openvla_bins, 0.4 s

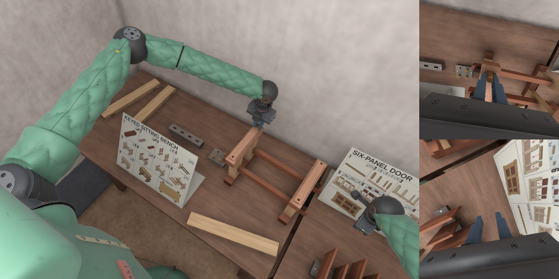R 557 310 979, 11 46 88, 70 -66 26, 29. L 212 -61 1153, 1 56 83, 79 51 -35, 13. Base. Camera 1193, -1 -55 -83

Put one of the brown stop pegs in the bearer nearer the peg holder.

128 128 128 128 128 128 67 128 128 128 128 128 128 59 128 128 128
